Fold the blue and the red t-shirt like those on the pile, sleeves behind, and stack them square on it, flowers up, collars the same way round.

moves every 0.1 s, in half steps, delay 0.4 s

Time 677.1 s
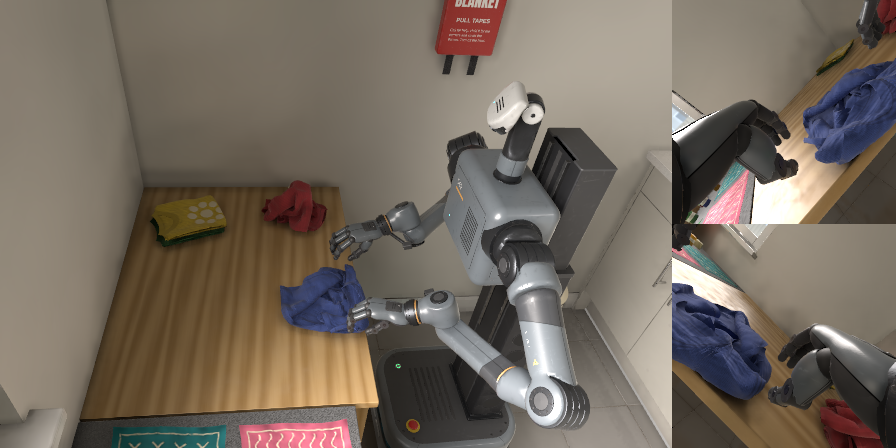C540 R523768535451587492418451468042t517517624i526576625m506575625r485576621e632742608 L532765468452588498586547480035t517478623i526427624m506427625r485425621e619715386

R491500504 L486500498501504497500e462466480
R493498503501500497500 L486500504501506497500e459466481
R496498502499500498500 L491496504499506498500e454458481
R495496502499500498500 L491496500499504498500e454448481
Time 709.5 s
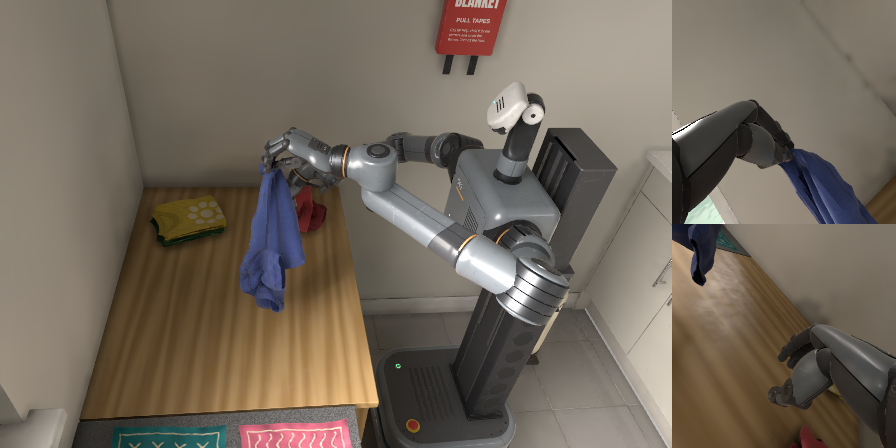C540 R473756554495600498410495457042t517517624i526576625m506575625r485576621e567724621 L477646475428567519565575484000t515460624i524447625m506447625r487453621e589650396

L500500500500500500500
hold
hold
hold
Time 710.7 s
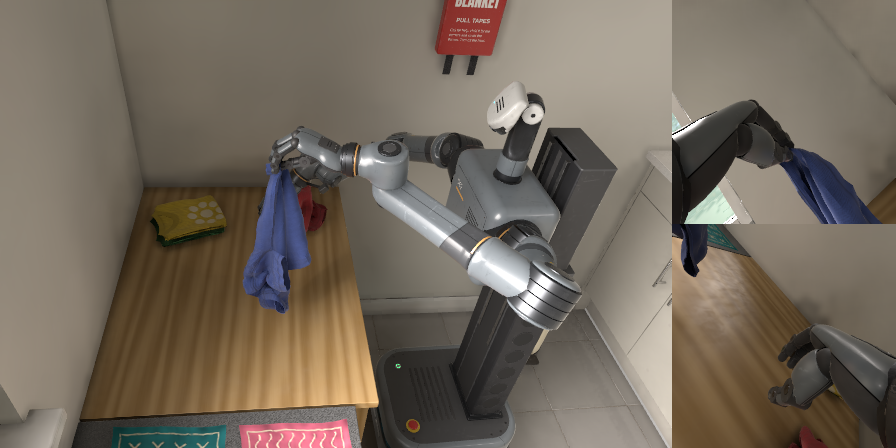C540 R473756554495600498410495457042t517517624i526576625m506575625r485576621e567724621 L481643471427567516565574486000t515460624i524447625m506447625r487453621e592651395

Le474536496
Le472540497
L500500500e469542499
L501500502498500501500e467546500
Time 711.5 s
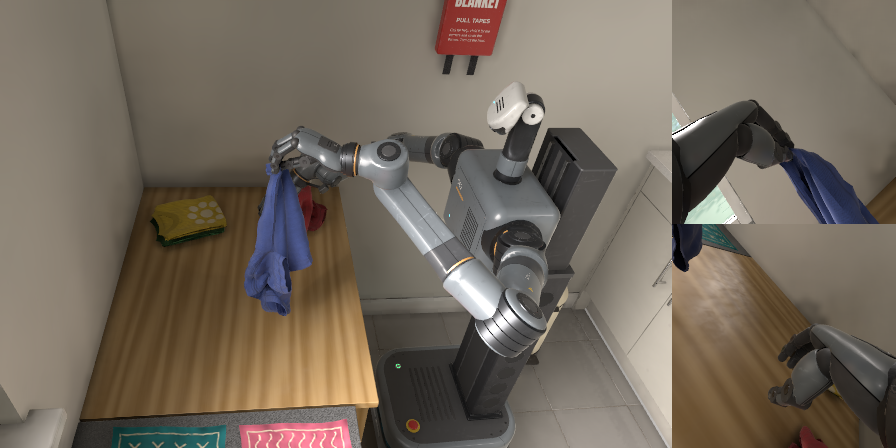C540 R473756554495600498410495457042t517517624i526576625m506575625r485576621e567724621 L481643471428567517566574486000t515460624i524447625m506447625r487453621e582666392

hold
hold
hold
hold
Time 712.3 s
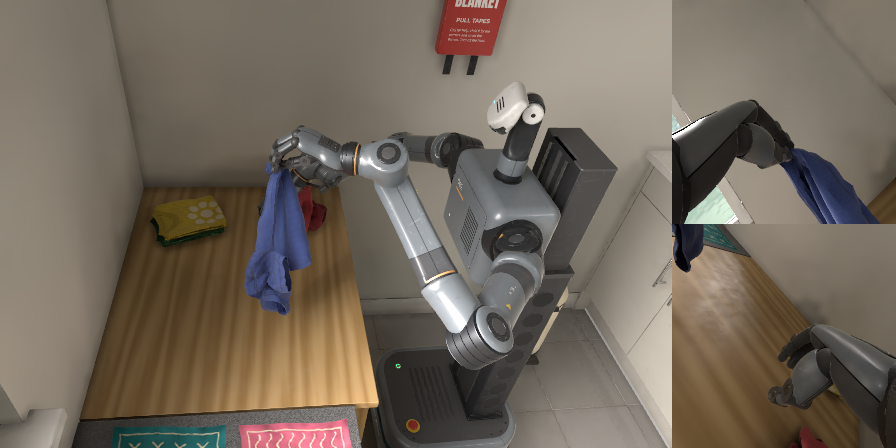C540 R473756554495600498410495457042t517517624i526576625m506575625r485576621e567724621 L480643471427567516565574486000t515460624i524447625m506447625r487453621e573678394

R500494496495502498500t500499500i500501500m500501500r500501500
R500486489491502495500t500494500i501506500m500507500r499506500
R500476485487504495500t500488500i501512500m500513500r499512500
R499470478481504493500t500486500i501514500m500514500r499514500
R501464473476506491500
R502460471474506492500
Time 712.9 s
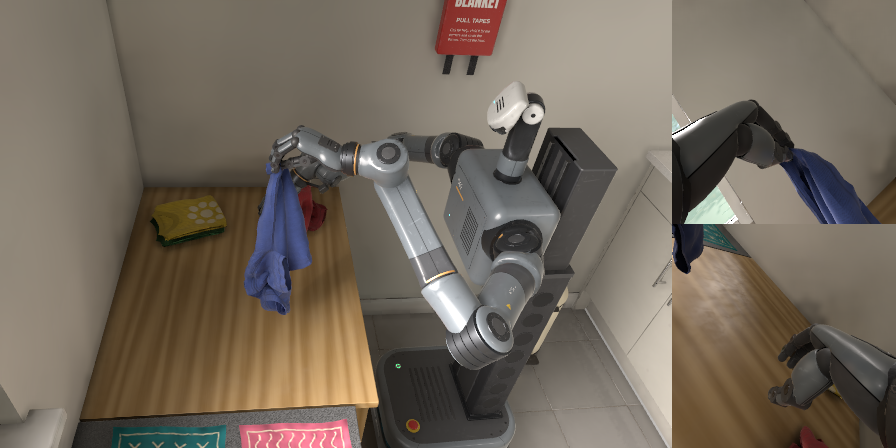C540 R473755554496600496410495457042t517517624i526576625m506576625r485576621e567724621 L481643471427567516565574486000t515460624i524447625m506447625r487453621e573678394

R504458470474506492500
R503460468474506490500m500501500
R505460467473508488500
R506462469474508490500
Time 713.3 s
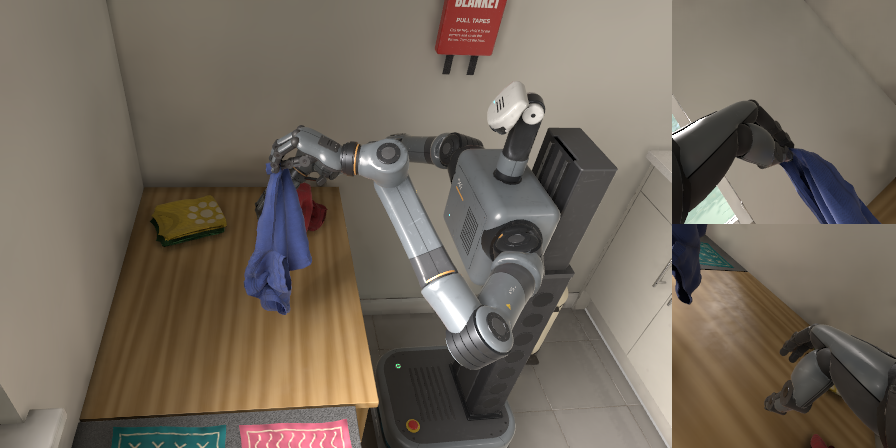C540 R473749549501599483408494461069t517504624i527590625m506590625r484590621e566725620 L480643471427567516565574486000t515460624i524447625m506447625r487453621e573678394

R508462470474506490500
R508462470474506490500
R509464467474506490500
R511466466472508491500
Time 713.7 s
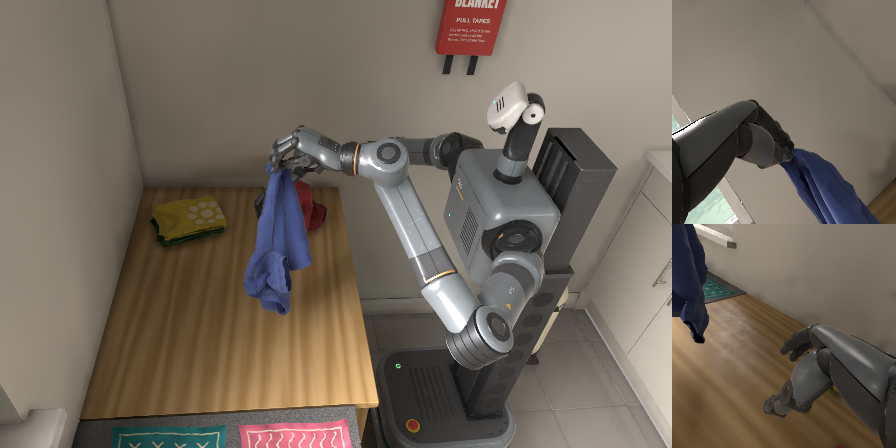C540 R474740541507593464406494467073t517502624i528591625m506591625r483591621e564726617 L480643471427567516565574486000t515460624i524447625m506447625r487453621e573678394

R514466467472508491500
R515466469474506490500
R516468468474506490500
R518468468474506490500
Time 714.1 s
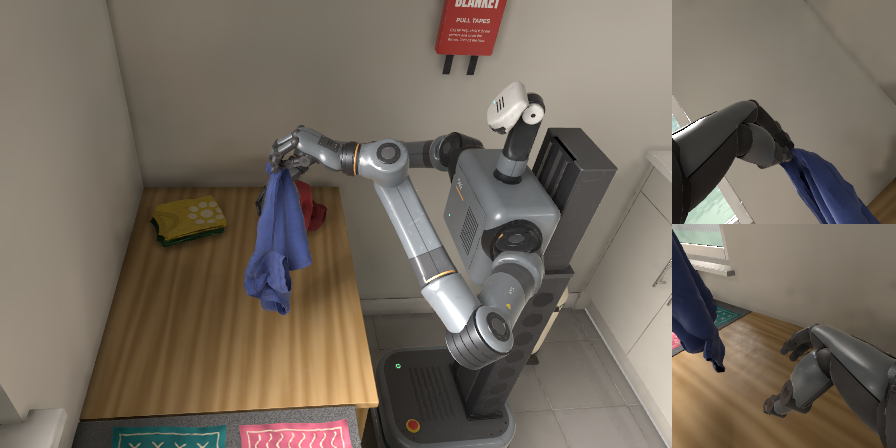C540 R476731534511583445404495473073t517502624i528591625m506591625r483591621e563729615 L481643471427567516565574485000t515460624i524447625m506447625r487453621e573678394

R520468467474506490500
R525468467474508490500
R527470468474508490500
R527472468474506490500
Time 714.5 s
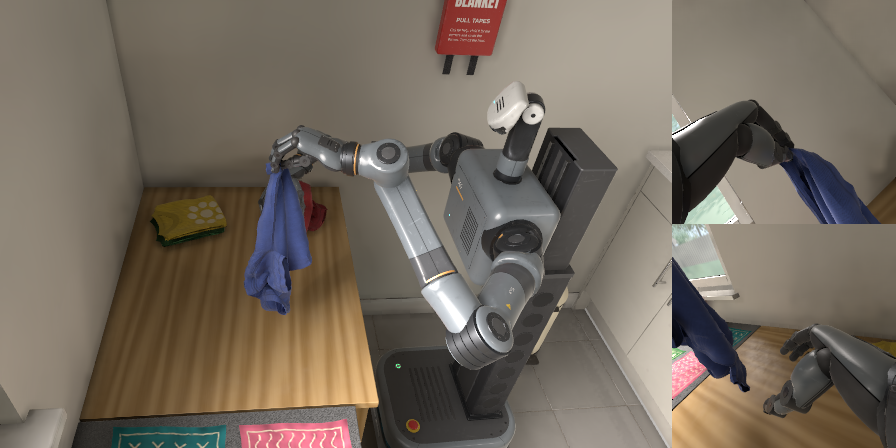C540 R479723526514569429402498479073t517502624i528591625m506591625r483591621e564733612 L480643471427567516565574485000t515460624i524447625m506447625r487453621e573678394

R525474469476506491500
R523478472479506492500
R518484481484504494500
R512490488489502496500
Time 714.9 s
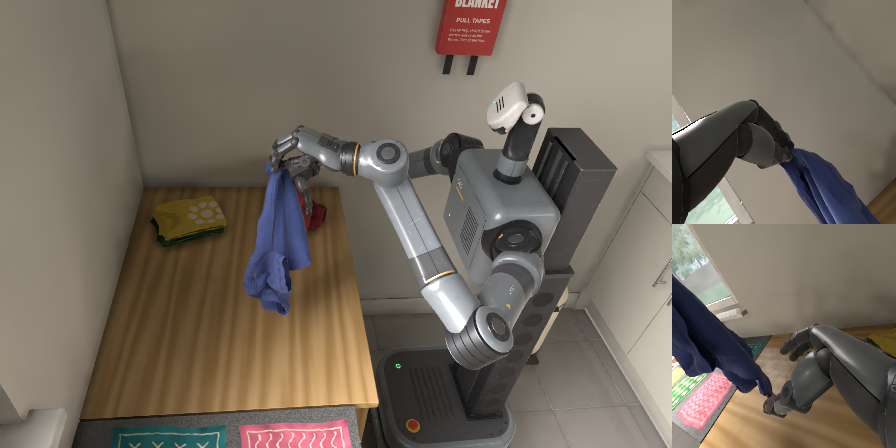C540 R484716518514552416401502484073t517502624i528591625m506591625r483591621e566738609 L480643471427567516565574486000t515460624i524447625m506447625r487453621e573678394

R506494493
R501498497498500501500
hold
hold
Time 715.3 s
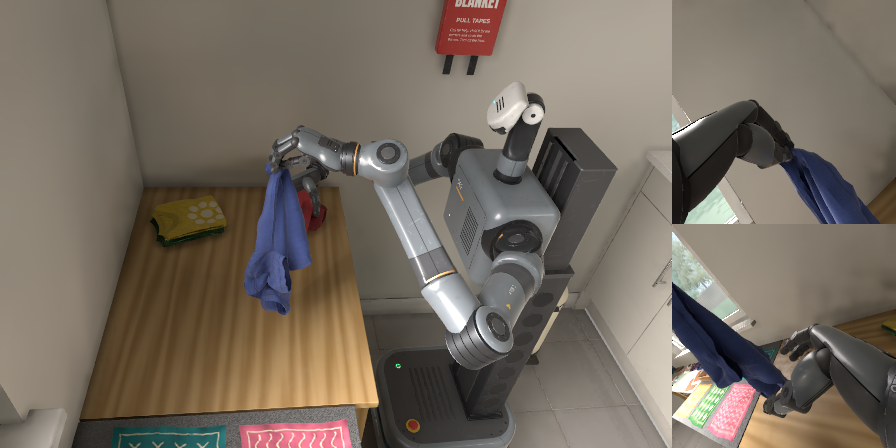C540 R489711512513538408401505488073t517502624i528591625m506591625r483591621e569743605 L480643471427567516565574486000t515460624i524447625m506447625r487453621e573678394

hold
hold
R503500501
hold
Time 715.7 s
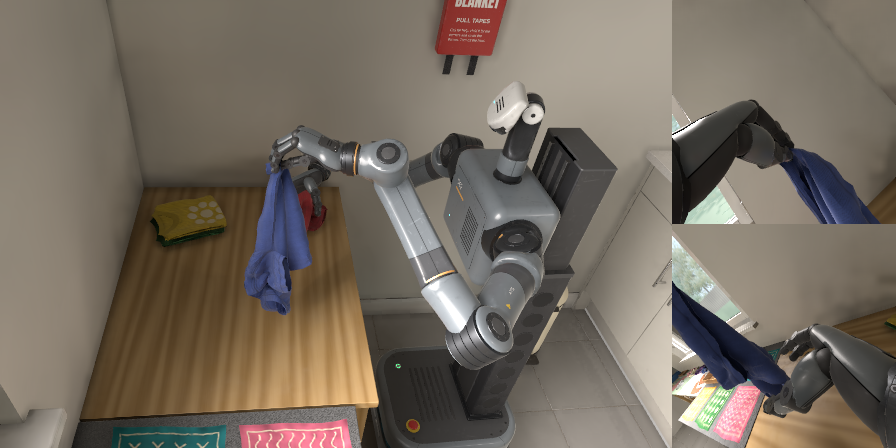C540 R490710511513535407401506488073t517502624i528591625m506591625r483591621e569744604 L480643471427567516565574486000t515460624i524447625m506447625r487453621e573678394

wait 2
R502498495t500505500i499494500m500495500r501494500
R502494490497502499500t500511500i499489500m500489500r501488500
R504490485495502498500t500511500i499488500m500488500r501488500
R506490480493502499500t500510500i500495500m500493500r500495500
R506490475493504499500t500503500i500495500m500495500r500496500
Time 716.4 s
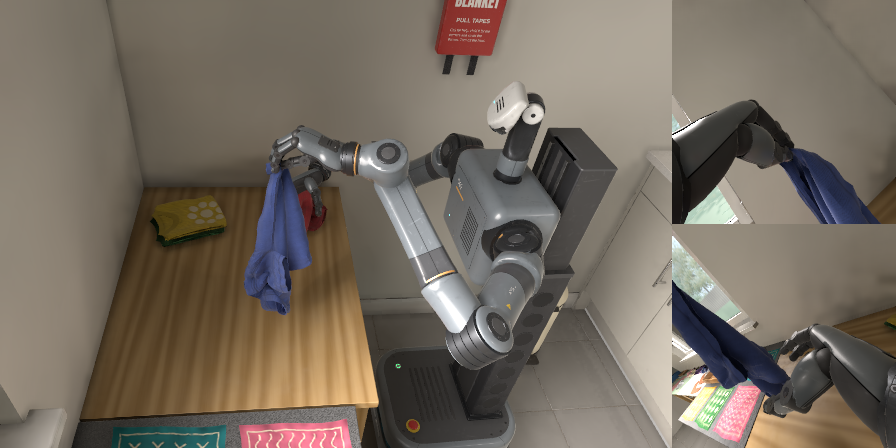C540 R490710511513535407401506488073t517502624i528591625m506591625r483591621e570744604 L480643471427567516565574486000t515460624i524447625m506447625r487453621e573678394

R506488475493504499500t500502500m500497500
R507488473492504497500t500499500i500499500m500499500
R505492473490506498500t500507499i500496499m500498499
R505494473491506500500t500501500i500499500m500499500r500499500
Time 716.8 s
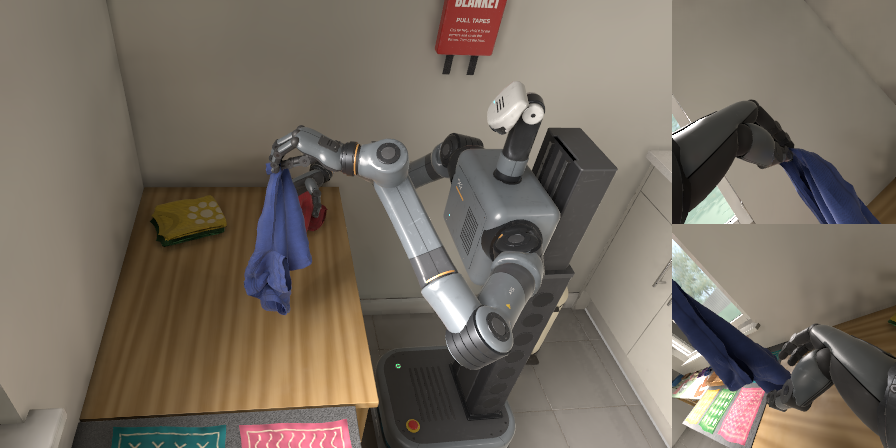C540 R491708508512532406401506489051t517513624i527580625m506580625r484580621e569745602 L480643471427567516565574486000t515460624i524447625m506447625r487453621e573678394

R505494473493504499500t500505500i500497500m500498500
R507496473493504499500t500499500i500501500m500500501
R505500473493504499500i500501500
R505502472m500501500
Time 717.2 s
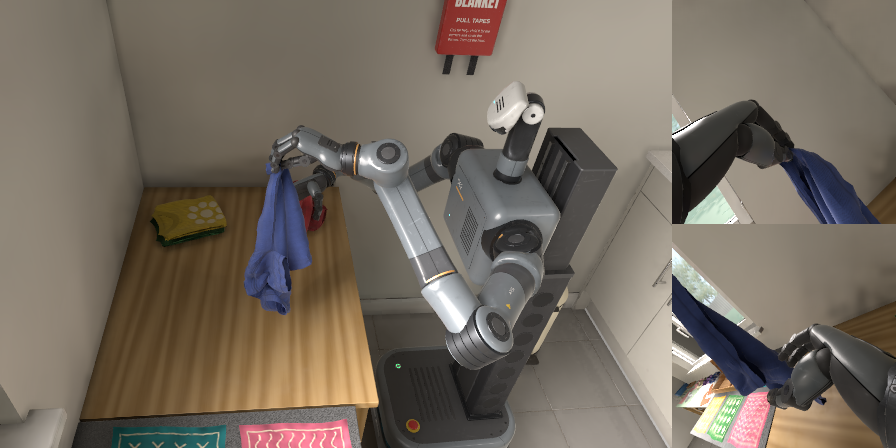C540 R492706502509526404401507492046t517515624i526577625m506578625r485578621e568748598 L480643471427567516565574486000t515460624i524447625m506447625r487453621e573678394

R504502470
R505500472
R504502470
R502504471
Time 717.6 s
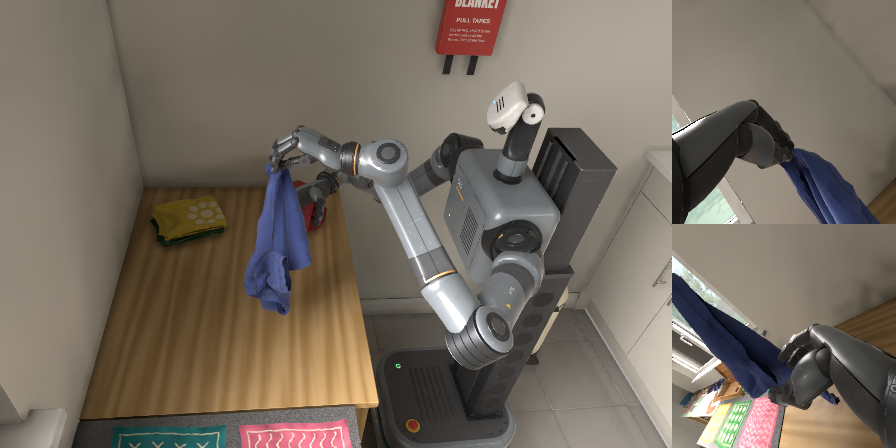C540 R493705496506521402400507495042t517518623i526576624m506577625r485577621e569751592 L480643471427567516565574486000t515460624i524447625m506447625r487453621e573678394

R502506471
R500506471
R500508471
R501510473
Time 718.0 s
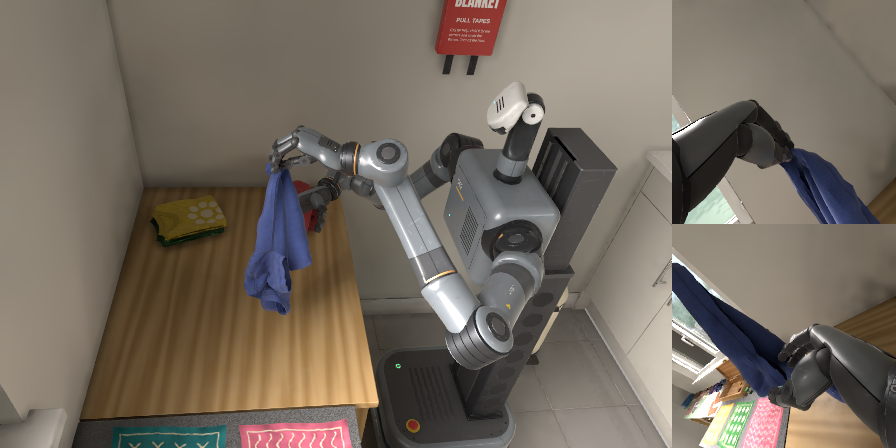C540 R494705490506520402400507495044t517517623i526577624m506577625r485577621e567752587 L480643471427567516565574486000t515460624i524447625m506447625r487453621e573678394

R501508478
R501506484
R500506489
hold
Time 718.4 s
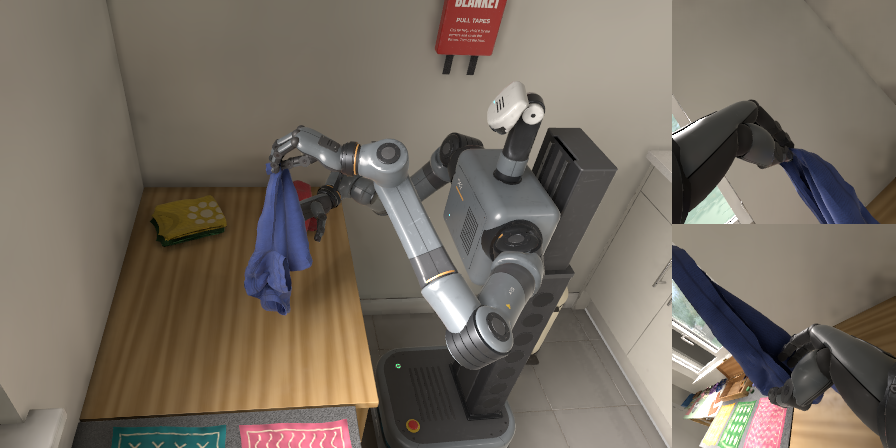C540 R495707483506520402400507495044t517517623i526577624m506577625r485577621e566753583 L480643471427567516565574486000t515460624i524447625m506447625r487453621e573678394

R501500497
hold
hold
hold
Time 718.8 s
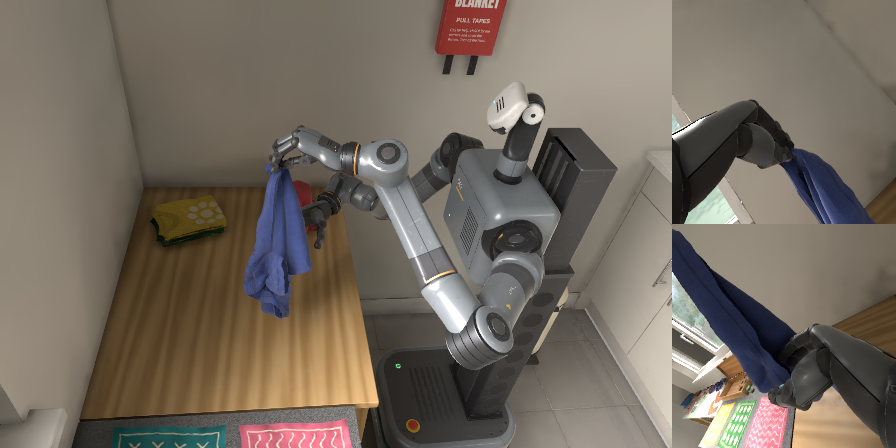C540 R495708479506520402400507495044t517517623i526577624m506577625r485577621e566754580 L481643471427567516565574486000t515460624i524447625m506447625r487453621e573678394

hold
hold
hold
hold
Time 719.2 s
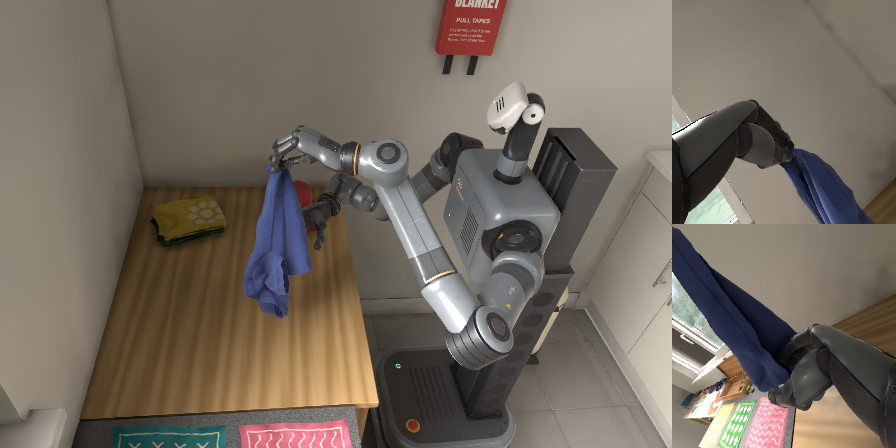C540 R495708479506520402400507495044t517517623i526577624m506577625r485577621e566754580 L480643471427567516565574486000t515460624i524447625m506447625r487453621e573678394

hold
hold
hold
hold
hold
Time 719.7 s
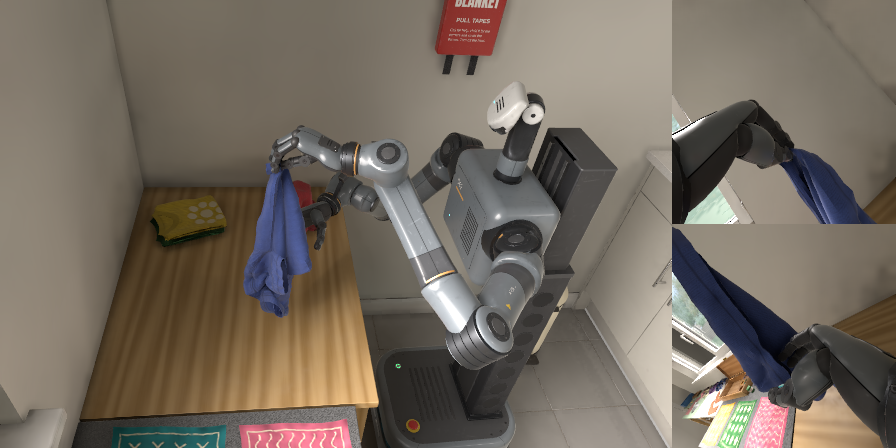C540 R495708479506520402400507495044t517517623i526577624m506577625r485577621e566754580 L480643471427567516565574486000t515460624i524447625m506447625r487453621e573678394

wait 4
R503498501
R507498501
R511496504
R512496503
R512496503
R512496501
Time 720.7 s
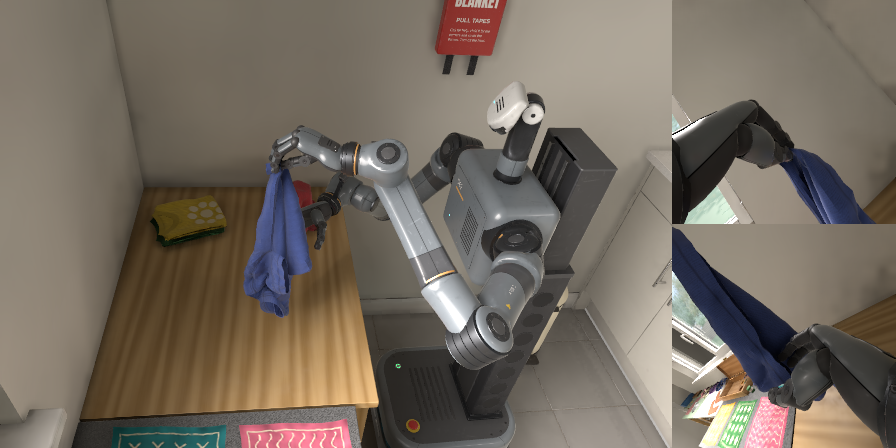C540 R495708479506520402400507495044t517517623i526577624m506577625r485577621e566754580 L480643471427567516565574486000t515460624i524447625m506447625r487453621e573678394

R507498497
R506500493
R505500491
R502500490
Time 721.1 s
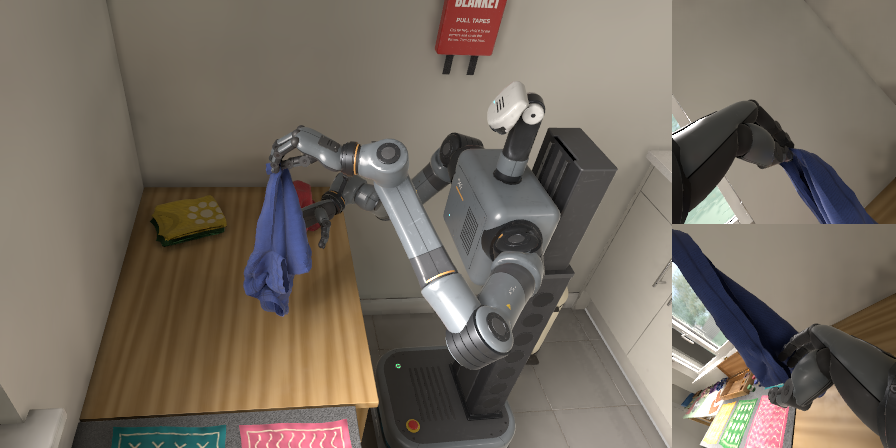C540 R498707480506520402400507495044t517517623i526577624m506577625r485577621e567754580 L480643471427567516565574486000t515460624i524447625m506447625r487453621e573678394

R500500491
R501500493
hold
R502500499
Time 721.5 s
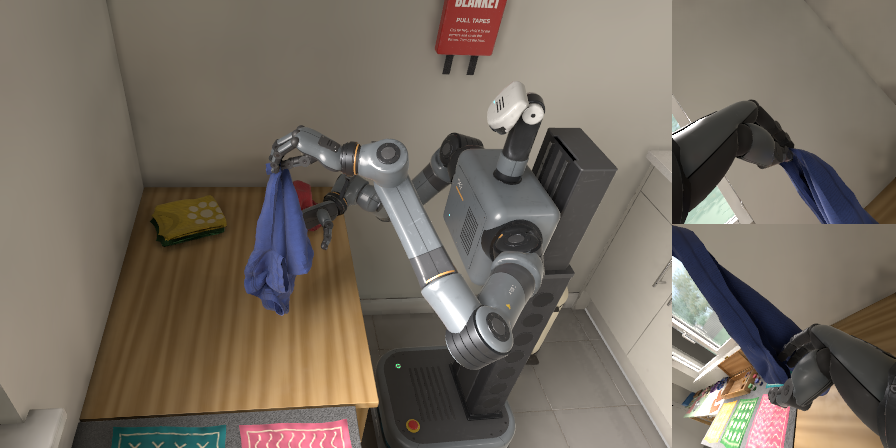C540 R499707478506520402400507495044t517517623i526577624m506577625r485577621e568755579 L480643471427567516565574486000t515460624i524447625m506447625r487453621e573678394

hold
hold
hold
hold
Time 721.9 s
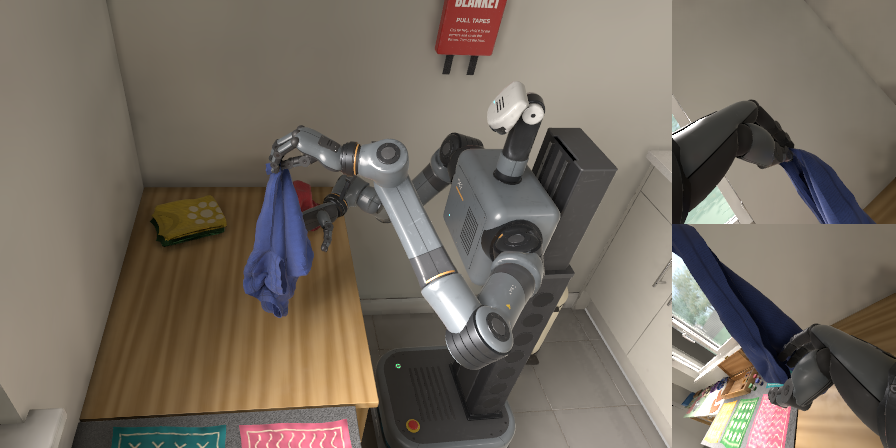C540 R499707477506520402400507495044t517517623i526577624m506577625r485577621e567755578 L480643471427567516565574486000t515460624i524447625m506447625r487453621e573678394

hold
hold
hold
hold
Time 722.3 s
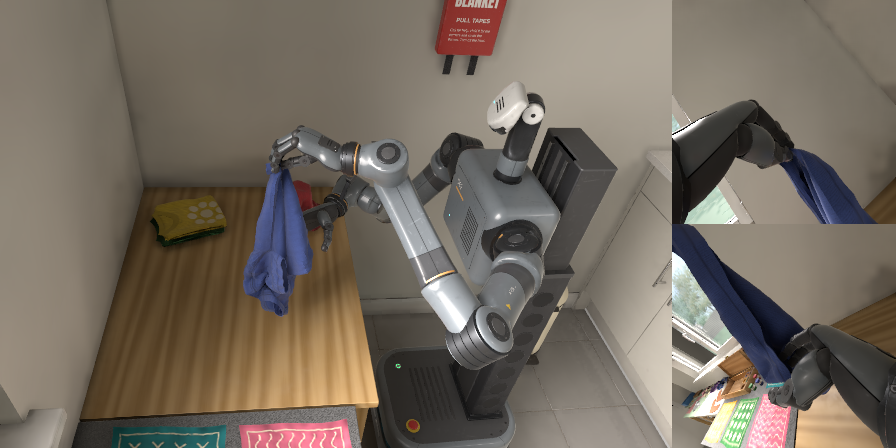C540 R499707477506520402400507495044t517517623i526577624m506577625r485577621e568755578 L480643471427567516565574486000t515460624i524447625m506447625r487453621e573678394

hold
hold
hold
hold
hold
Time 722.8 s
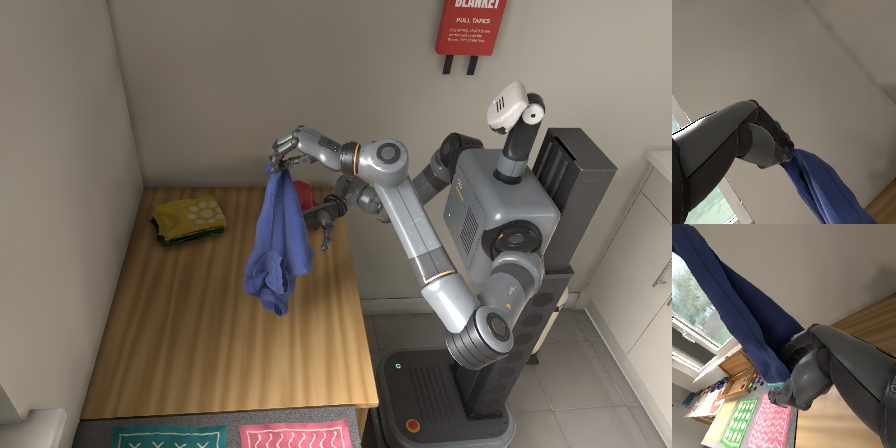C540 R499707477506520402400507495044t517517623i526577624m506577625r485577621e568755578 L480643471427567516565574486000t515460624i524447625m506447625r487453621e573678394

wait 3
R501498506t500498500i500502500m500502500r500502500
R500498511t500497500i500503500m500503500r500503500
R499496518t500497500
R497494523
R499492527
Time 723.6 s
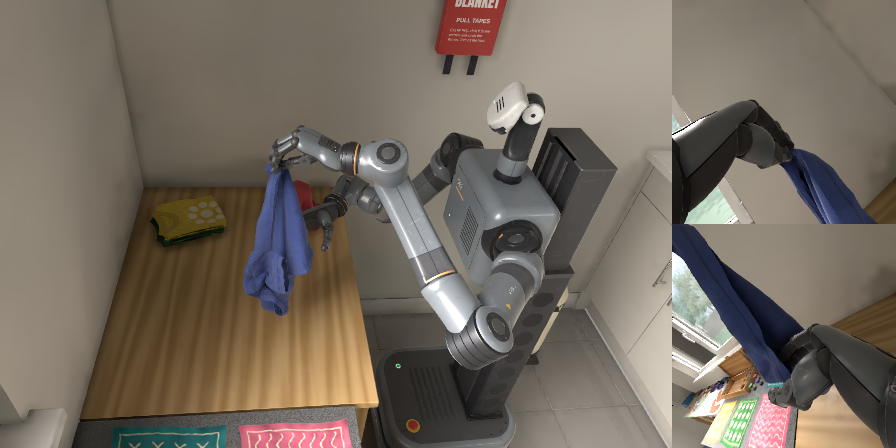C540 R499707477506520402400507495044t517517623i526577624m506577625r485577621e568755578 L480643471427567516565574486000t515460624i524447625m506447625r487453621e573678394

R500494529
R499496527500506500500
R502500523499512503500
R504500518498518505500
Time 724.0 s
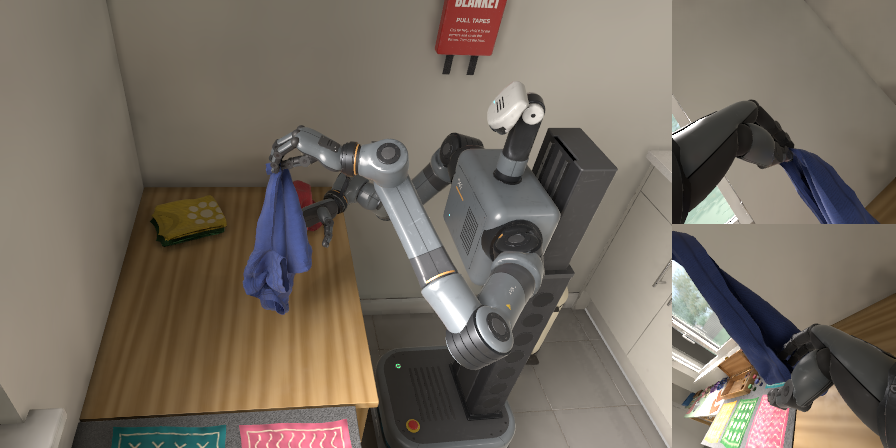C540 R499707481506520402400507495049t517514623i526579624m506580625r484580621e568754581 L480643471427567516565574486000t515460624i524447625m506447625r487453621e573678394

R506502517498526505500
R505502515498528505500
R504502514499528507500
R504504514499530507500e540516471
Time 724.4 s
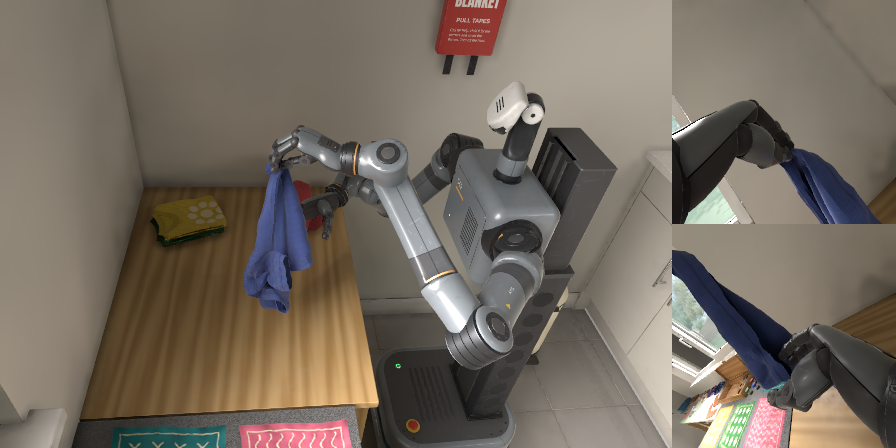C540 R498706487502520402400507500049t517514623i527579624m506580625r484580621e571755583 L480643471427567516565574485000t515460624i524447625m506447625r487453621e573678394

R505504511499530507500e534512482
R504504509498526505500e524508491
R503506507498522505500e521506488
R503506503500516504500e517504490
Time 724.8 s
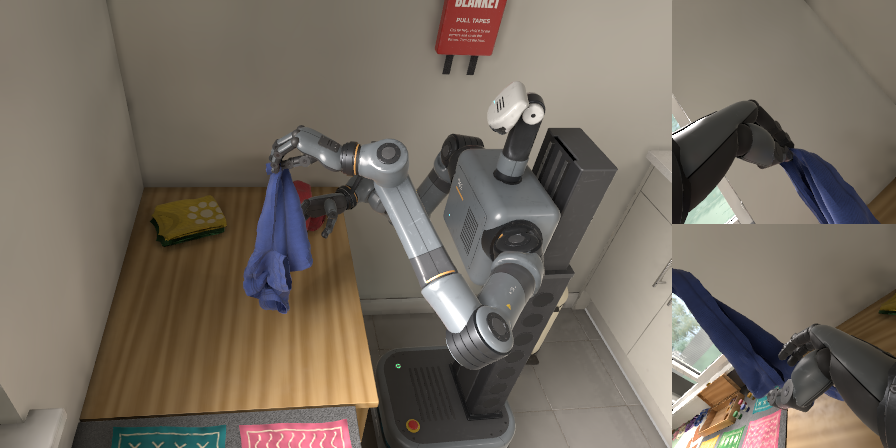C540 R498706490481518403402502519049t517514623i527579624m506580625r484580621e580760577 L481643471427567516565574486000t515460624i524447625m506447625r487453621e573678394

R503502501499510503500e507502497
R501502502500506500500
R501502502500502500500
hold
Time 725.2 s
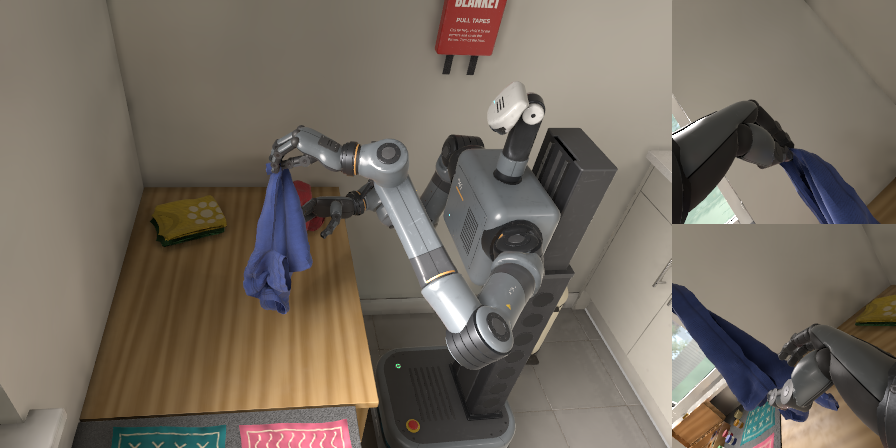C540 R499707493461516409408498539049t517514623i527579624m506580625r484580621e586762574 L481643471427567516565574485000t515460624i524447625m506447625r487453621e573678394

hold
hold
hold
hold
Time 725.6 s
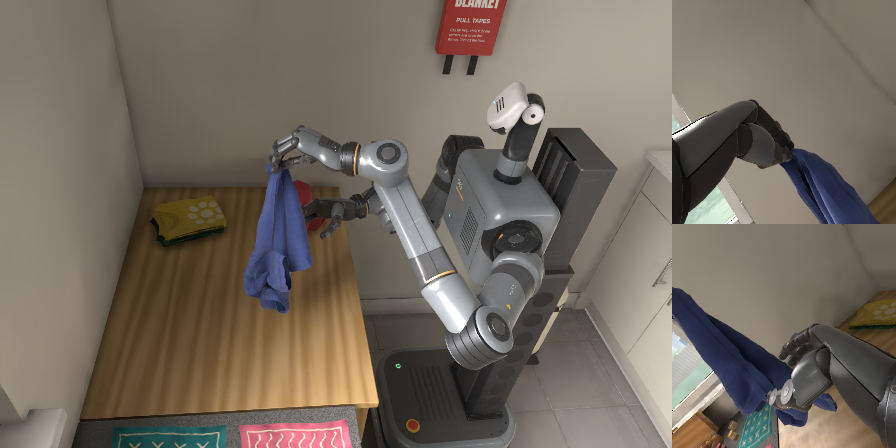C540 R499707493456515411410497544049t517514623i527579624m506580625r484580621e587762573 L480643471427567516565574486000t515460624i524447625m506447625r487453621e573678394

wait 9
R498500496e493496508
R498502495e485494511
R497502493e487498506
R495502489e489500496
R494502487e486496498
R493502485e483494501
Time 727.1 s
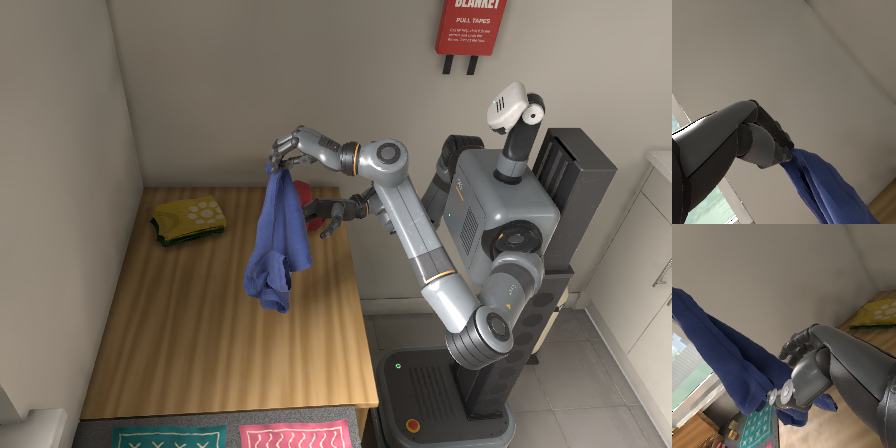C540 R499707493457515411410497543049t517514623i527579624m506580625r484580621e587762574 L481643471427567516565574486000t515460624i524447625m506447625r487453621e573678394

R492502486e486496498
R492502486e490498492
R493504485e493500490
R493504485e491500491
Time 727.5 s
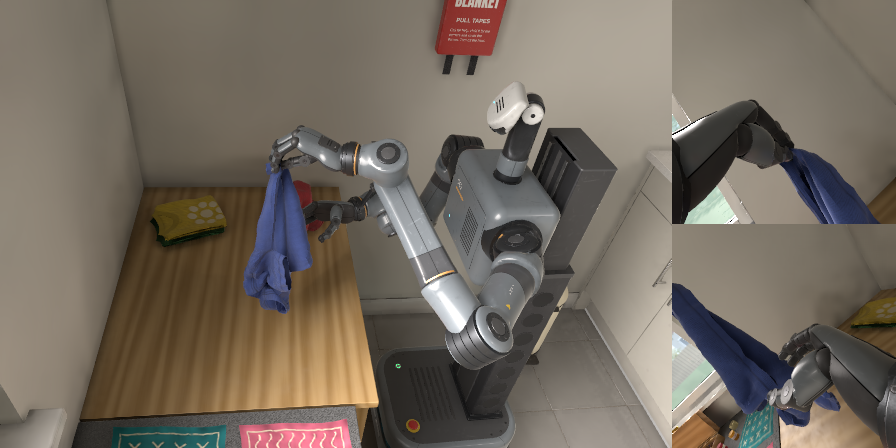C540 R498708491457515411410497543049t517514623i527579624m506580625r484580621e584762574 L480643471427567516565574486000t515460624i524447625m506447625r487453621e573678394

R493502485e487496495
R493502485e481494502
R493504485e480492505
R493504485e479494503
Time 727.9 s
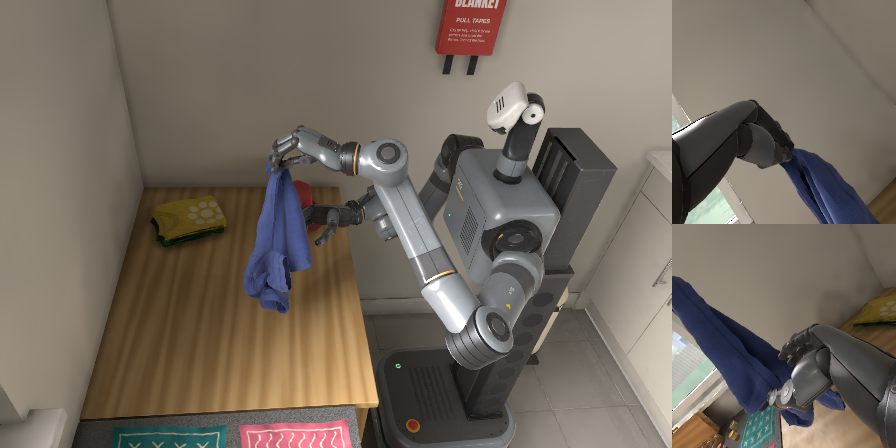C540 R496709487457515411410497543049t517514623i527579624m506580625r484580621e582761573 L480643471427567516565574486000t515460624i524447625m506447625r487453621e573678394

R492502488e486496498
R495502489e490498493
R496502491e495498494
R498500495
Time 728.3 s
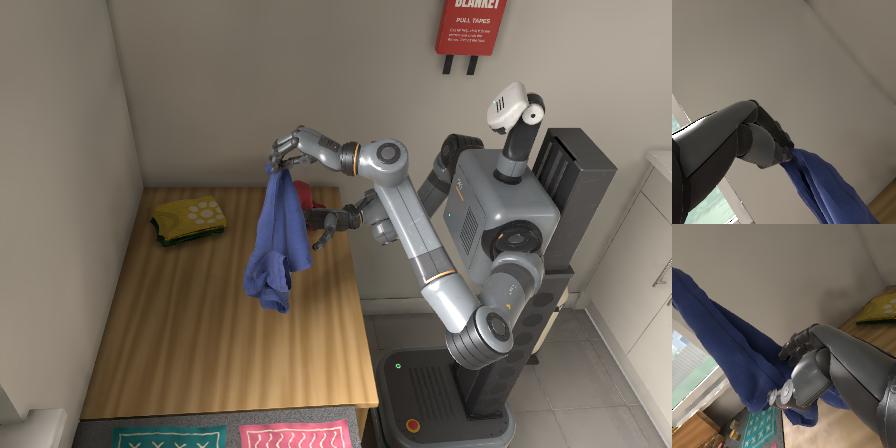C540 R494709484457515411410497543049t517514623i527579624m506580625r484580621e578760573 L480643471427567516565574486000t515460624i524447625m506447625r487453621e573678394

hold
R500500500
hold
hold
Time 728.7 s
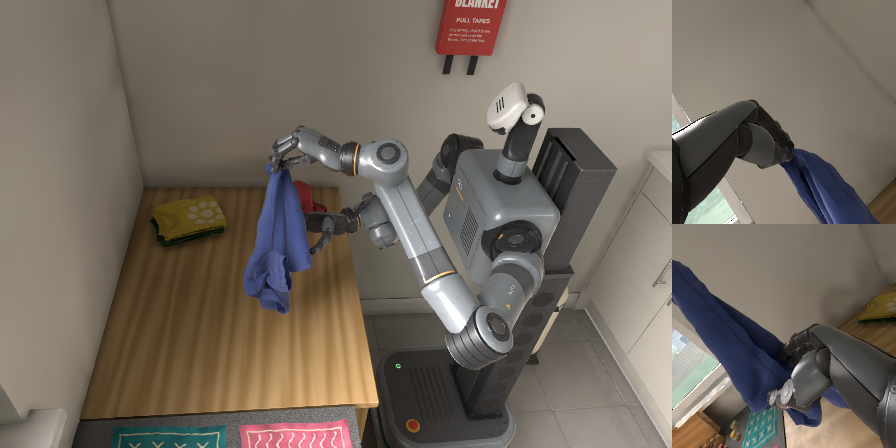C540 R493710481457515411410497543049t517514623i527579624m506580625r484580621e576759572 L480643471427567516565574486000t515460624i524447625m506447625r487453621e573678394

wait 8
R502500499t500503500i500498500m500497500r500498500
R504500498t500506500i500495500m500495500r500495500
R504500498m500495500
R504500498t500505500i500495500m500495500r500495500
R504500500t500504500i500496500m500495500r500495500
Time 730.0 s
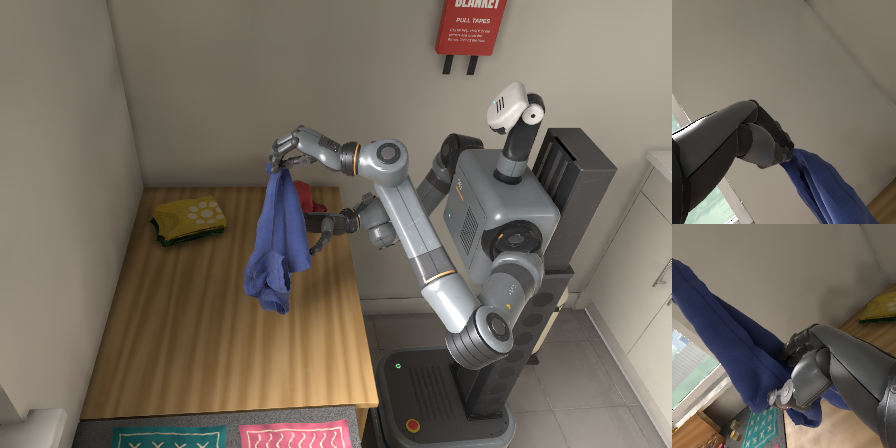C540 R493710481457515411410497543049t517514623i527579624m506580625r484580621e575759572 L480643471427567516565574486000t515460624i524447625m506447625r487453621e573678394

R506500499i500496500m500495500r500495500
Rt500503500i500496500m500495500r500495500
R504498498t500504500i500496500m500495500r500495500
R504498498i500496500m500495500r500495500
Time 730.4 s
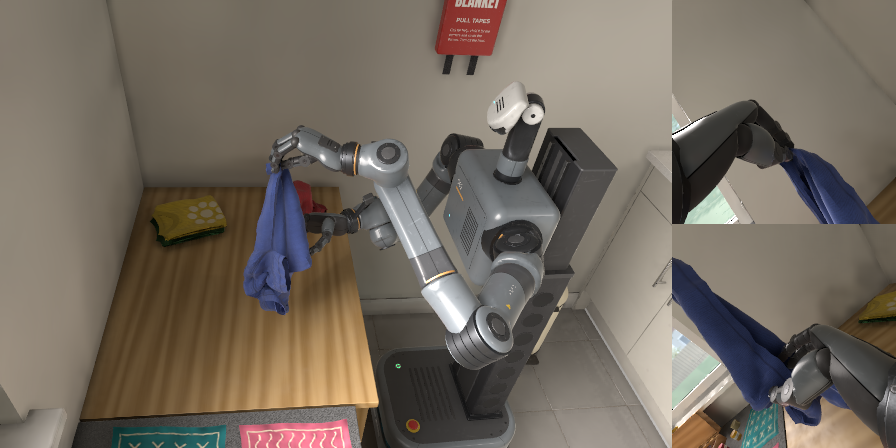C540 R494710481457515411410497543039t517519623i526575624m506575625r485575621e576759571 L480643471427567516565574486000t515460624i524447625m506447625r487453621e573678394

R504500498t500504500i500496500m500494500r500495500
R504500500t500504500i500496500m500494500r500495500
R504500500t500504500i500496500m500494500r500495500
R504500498t500504500i500496500m500494500r500495500
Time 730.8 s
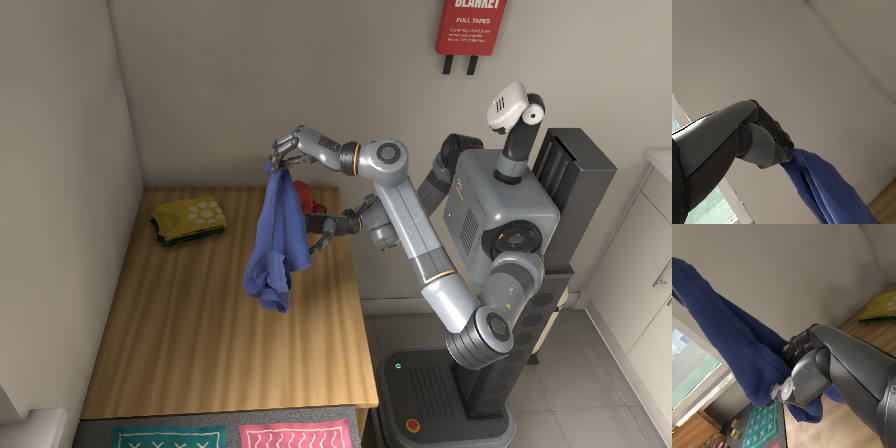C540 R494710481457515411410497543030t517523623i526570624m506569625r485569621e576760571 L481643471427567516565574486000t515460624i524447625m506447625r487453621e573678394

R504500498t500504500i500496500m500494500r500495500
R504500498t500505500i500496500m500494500r500495500
R504500498t500505500i500496500m500494500r500495500
R504500498t500505500i500495500m500494499r500495500
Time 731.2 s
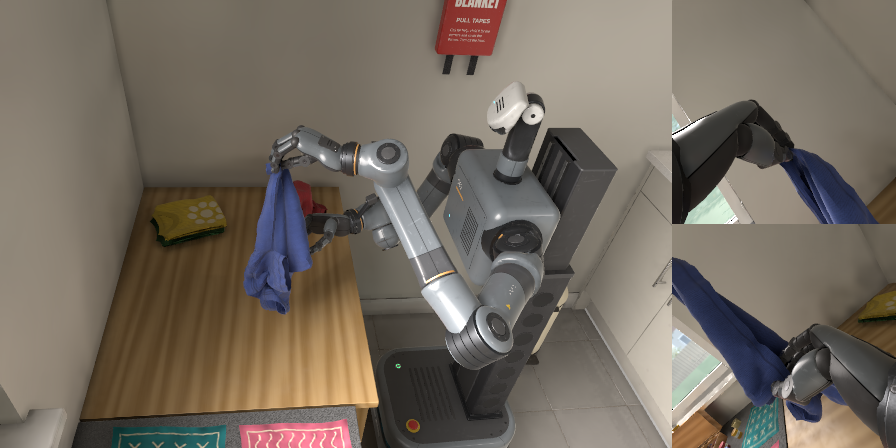C540 R495710480457515411410497543019t517527624i525565624m506562625r486563621e577760571 L480643471427567516565574486000t515460624i524447625m506447625r487453621e573678394

Rt500505500i500495500m500494499r500495500
Rt500505500i500495500m500494500r500495500
Rt500505500i500495500r500495500
Rt500506500i500495500r500495500
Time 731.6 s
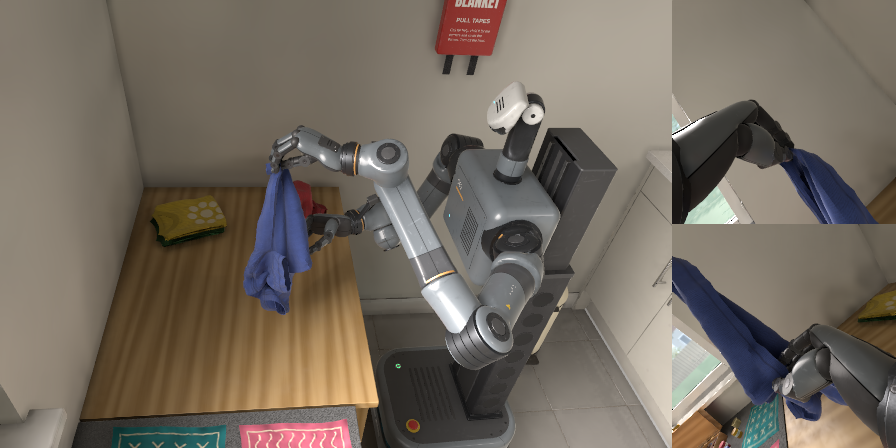C540 R496710480457515411410497543008t517532624i525560625m506555625r487557621e577760571 L480643471427567516565574486000t515460624i524447625m506447625r487453621e573678394

Rt500508500i499494500
Rt500504499i499494499
Rt501513496i499493498m500495497
Rt503526490i499486495m500491495
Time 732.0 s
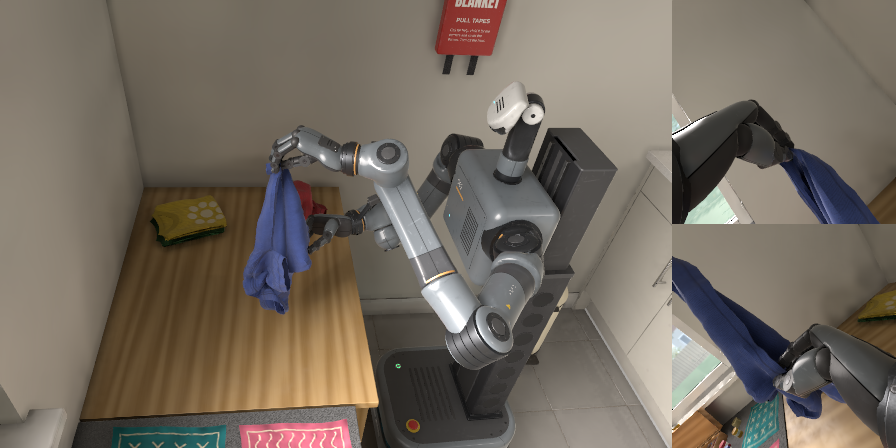C540 R496710480457515411410497543000t517536624i524555625m506550626r487551621e577760571 L480643471427567516565574486000t515460624i524447625m506447625r487453621e573678394

Rt505538482i498481491m500488493
Rt506539481i498480490m500487492
Rt506538481
hold
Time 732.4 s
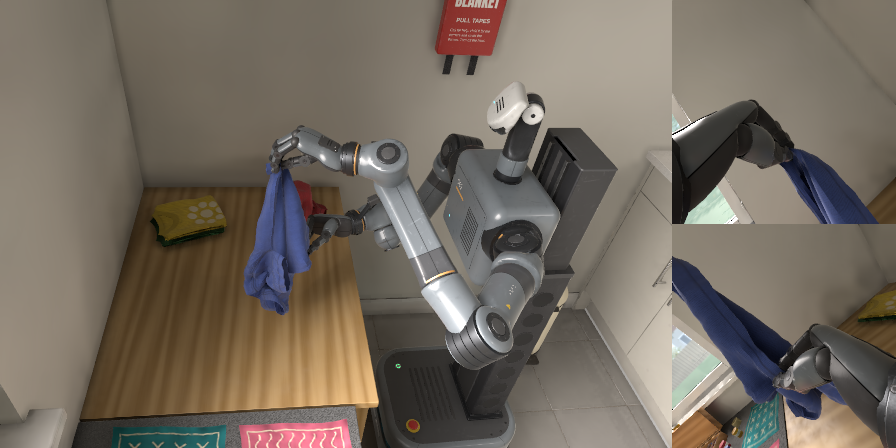C540 R496710480457515411410497543000t516536625i524551625m506550626r487548621e577760571 L480643471427567516565574486000t515460624i524447625m506447625r487453621e573678394

hold
R499498507503500501500 L500500500
R497498512508500503500 L499500498
R495496518513500505500 L498502496498498501500
R493494523516500506500 L498504495
R492494530519498507500e477484537 L498504495497498499500
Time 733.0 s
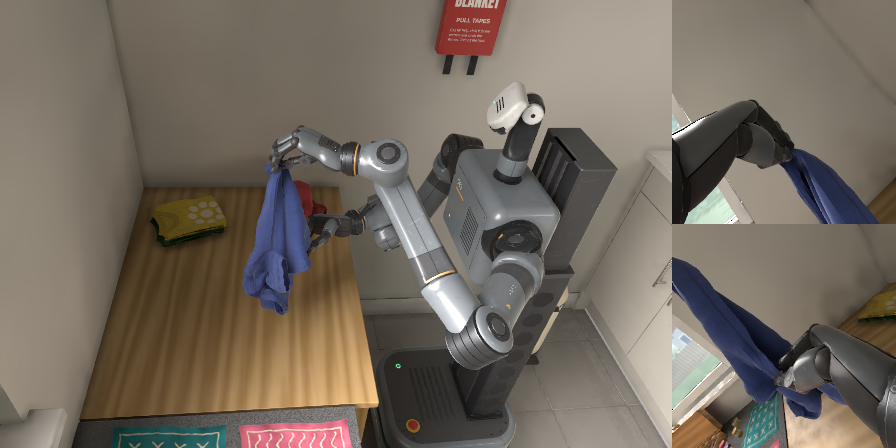C540 R496710480457515411410497543000t516539624i524550625m506551626r487548621e577760571 L480643471427567516565574486000t515460624i524447625m506447625r487453621e573678394

R489492534523498507500e473480543 L495504494497498499500
R488488536523500507500e474480540 L495504494497496499500
R486488537523500507500 L497504493497496499500
R488486536524498509500 L497504493497498499500
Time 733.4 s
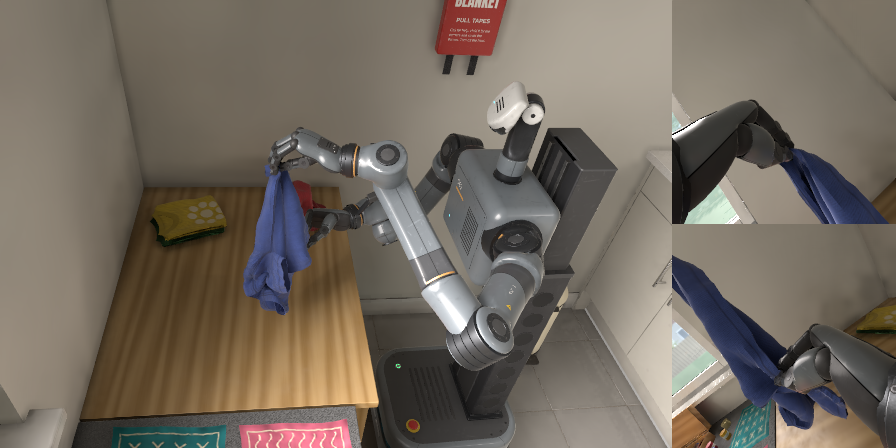C540 R495709484456522413410489543000t516539624i524550625m506551626r487548621e575759575 L480644470427567515565574485000t515460624i524447625m506447625r487453621e573678393

R486486537524498509500 L497504493497498499500
R485484540524500509500 L497506493497496499500
R486482542523500507500 L496504495
R484478542521498508500e479466545 L496504495497498499500
